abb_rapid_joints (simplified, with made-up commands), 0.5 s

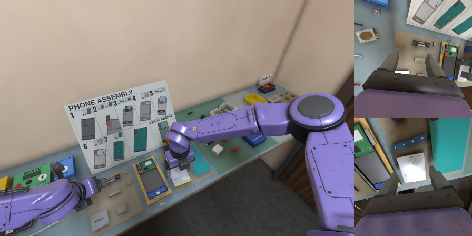R joints 108 29 55 101 81 73 35, 483 -109 846, 0 0 -100, 16 -99 0, 81. L joints 127 56 35 136 34 60 93, 461 199 884, 54 -7 -84, 20 -96 21, 70. Torso joints 726. Base. Camera 132 -19 1449, 73 -17 -66, -22 -97 0
T_ROB_R: MoveAbsJ [107.9,28.9,54.8,101.3,81.2,73.0,35.3], v10, fine, tool0;
T_ROB_R: g_MoveTo 80.8;
T_ROB_L: MoveAbsJ [126.8,55.7,35.0,135.7,33.5,59.6,92.5], v10, fine, tool0;
T_ROB_L: g_MoveTo 69.6;
Set_torso [726.0];
Set_base [0.0,0.0,0.0];

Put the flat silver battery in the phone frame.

T_ROB_R: MoveAbsJ [106.3,28.4,54.4,100.5,80.4,71.6,36.1], v20, fine, tool0;
T_ROB_L: MoveAbsJ [127.0,55.7,35.0,135.6,33.7,59.7,92.3], v10, fine, tool0;
